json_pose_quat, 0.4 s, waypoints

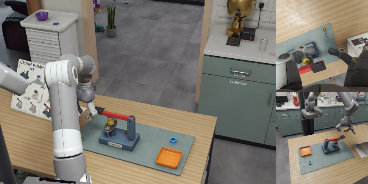R 632 124 195, -2 9 -100, 61 79 6, 34, tips 0 -30 158, 30 124 158, 0 28 160, -30 124 158. Camera -760 -340 1285, 83 11 -55, 13 -99 -1
{"arm": {"position": [0.632, 0.124, 0.195], "rotation": [0.025, -0.319, -0.947, -0.040], "gripper": 0.034, "thumb": [0.000, -0.030, 0.158], "index": [0.030, 0.124, 0.158], "middle": [0.000, 0.028, 0.160], "ring": [-0.030, 0.124, 0.158]}}

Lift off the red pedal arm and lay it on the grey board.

{"arm": {"position": [0.652, 0.070, 0.208], "rotation": [0.002, -0.538, -0.842, -0.033], "gripper": 0.035, "index": [0.030, 0.125, 0.157], "ring": [-0.030, 0.125, 0.157]}}
